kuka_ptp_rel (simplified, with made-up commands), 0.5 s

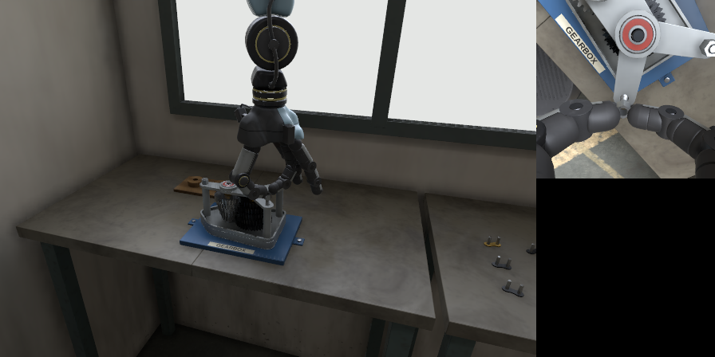R joints -23 62 -3 116 56 3 -30, 541 182 135, 0 -1 -100, 100 -7 0, 6, tips 0 -17 158, 30 98 176, 0 12 160, -30 99 175. Torso joints 837. Camera 147 -300 463, 57 70 -43, 78 -63 1

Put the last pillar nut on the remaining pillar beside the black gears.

PTP_REL {A1 0.59, A2 1.27, A3 0.57, A4 -0.93, A5 -0.24, A6 -0.57, A7 -0.06}
GRIP(0.4)
